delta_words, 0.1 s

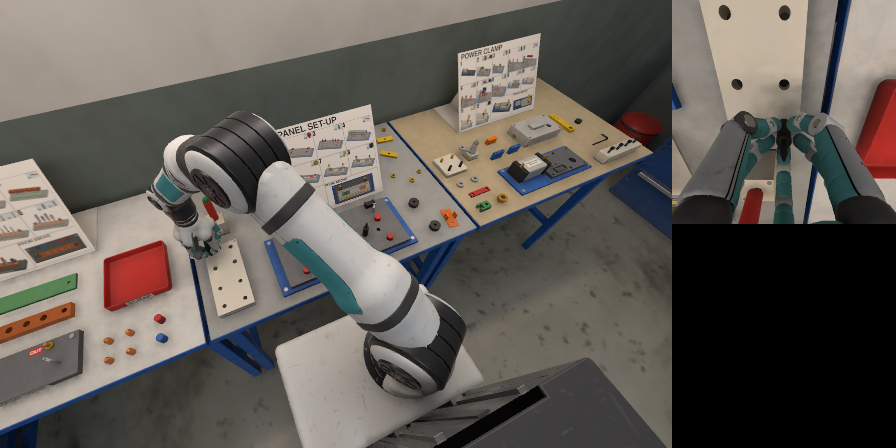R -380 768 441, 0 100 0, -87 0 49, 23, tips 0 -19 147, 18 -6 147, 11 16 147, -12 16 146, -19 -6 147. Base. Head -23 55. Camera 825, 0 82 57, 100 0 0

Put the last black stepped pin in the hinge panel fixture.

R down 2 near 1 tipaway 0 close 9t500505500i494502499m497496500r503496500l506502499 B500500500
